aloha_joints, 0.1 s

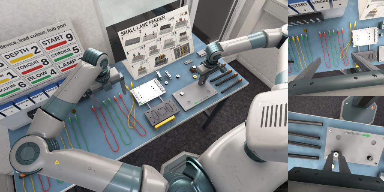R joints 98 57 -106 126 -92 80 -111, 483 -284 896, 0 0 -100, 0 100 0, 19. L joints 110 49 -92 109 106 -98 61, 552 269 1085, 0 0 -100, 0 -100 0, 128. Torso joints 673. Base. Camera 96 315 1775, 47 -23 -85, -50 -87 -4
[1.913, 0.861, -1.602, 1.900, 1.855, -1.712, 1.057, 1.00, 1.716, 0.991, -1.853, 2.201, -1.602, 1.395, -1.939, 0.15, 0.673, 0.000, 0.000, 0.000]

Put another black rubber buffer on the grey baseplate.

[1.912, 0.861, -1.602, 1.900, 1.855, -1.712, 1.057, 1.00, 1.716, 0.986, -1.870, 2.193, -1.607, 1.381, -1.942, 0.00, 0.673, 0.000, 0.000, 0.000]
